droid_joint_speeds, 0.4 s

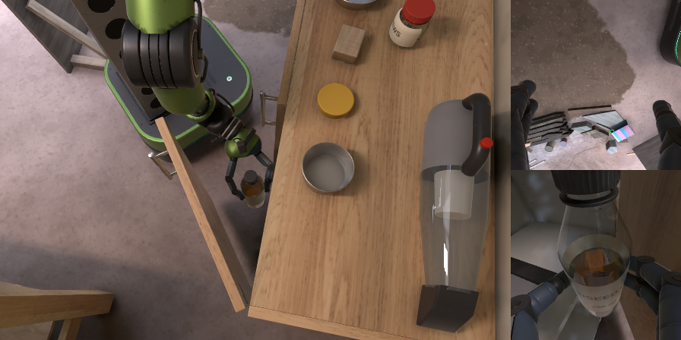R joints -54 -60 81 -55 -83 -92, -54 -618 573, -31 -86 -40, -94 34 0, 46, tips 0 -30 144, 12 32 146, -12 34 146. L joints 0 40 35 0 -115 0, 600 220 603, 0 0 -100, -100 0 0, 126, tips 0 75 145, 12 -74 147, -12 -74 147. Torso joints 474. Camera -167 -829 1460, 16 27 -95, 83 -56 -2

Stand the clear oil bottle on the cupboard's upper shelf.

[-0.37, 0.02, -0.61, 0.17, 0.41, 0.60, 0.75, 0.000, 0.000, 0.000, 0.000, 0.000, 0.000, 0.000, 0.000, 0.000, 0.00, 0.00, 0.00, 0.00, 0.00, 0.00, 0.00, 0.000, 0.000, 0.000, 0.000, 0.000, 0.000, 0.000, 0.000, 0.000, 0.000]
